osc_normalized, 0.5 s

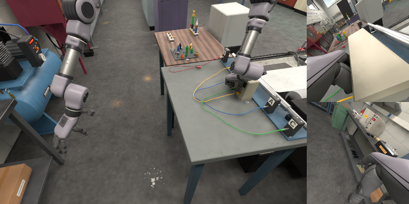R 610 -93 100, 3 0 -100, 100 -4 3, 96, tips 15 -12 123, 26 105 124, 5 106 125, -16 106 122, -40 102 103. L -156 376 54, -9 7 -99, 65 76 0, 26, tips 15 -26 124, 22 -67 126, 5 -67 125, -11 -41 63, -27 -38 57. Base. Camera 707 436 702, -56 -44 -70, -57 82 -6

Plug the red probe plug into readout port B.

[0.000, 0.000, 0.000, 0.000, 0.000, 0.000, -1.00, 0.000, 0.000, 0.000, 0.000, 0.000, 0.000, 0.000, 0.000, 0.000, 0.000, 0.000, 0.000, 0.000, 0.000, 0.000, 0.006, -0.015, 0.039, 0.000, 0.000, 0.007, 0.51, 0.000, 0.000, 0.000, 0.000, 0.000, 0.000, 0.000, 0.000, 0.000, 0.001, 0.003, 0.008, 0.001, 0.001, 0.008, 0.000, 0.000, 0.000]
